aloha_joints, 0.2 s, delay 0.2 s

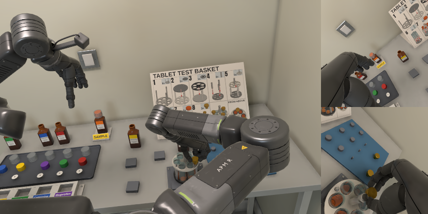R joints 98 52 -102 109 62 -106 129, 463 -332 110, 1 0 -100, 26 -97 0, 17, tips 14 30 124, 24 62 125, 6 63 125, -10 41 57, -21 41 52. L joints 113 11 -64 92 74 -112 74, 438 -11 407, 0 0 -100, -100 0 0, 96, tips 15 12 123, 21 -106 124, 4 -106 125, -13 -107 122, -28 -104 102. Torso joints 302. Base. Camera -198 -300 721, 85 8 -51, 2 -99 -11
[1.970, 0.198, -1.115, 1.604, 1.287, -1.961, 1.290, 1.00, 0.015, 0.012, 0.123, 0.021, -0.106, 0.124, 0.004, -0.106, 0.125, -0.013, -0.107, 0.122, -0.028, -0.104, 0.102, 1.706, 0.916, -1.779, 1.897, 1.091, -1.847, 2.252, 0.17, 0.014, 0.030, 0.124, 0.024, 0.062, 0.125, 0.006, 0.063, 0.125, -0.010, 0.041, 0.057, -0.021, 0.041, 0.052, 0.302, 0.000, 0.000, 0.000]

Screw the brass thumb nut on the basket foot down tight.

[1.964, 0.200, -1.118, 1.612, 1.285, -1.959, 1.295, 1.00, 0.015, 0.012, 0.123, 0.021, -0.106, 0.124, 0.004, -0.106, 0.125, -0.013, -0.107, 0.122, -0.028, -0.104, 0.102, 1.703, 0.886, -1.787, 1.859, 1.128, -1.878, 2.324, 0.02, 0.016, 0.037, 0.122, 0.023, 0.059, 0.124, 0.006, 0.061, 0.124, -0.011, 0.042, 0.056, -0.021, 0.041, 0.051, 0.304, 0.000, 0.000, 0.000]
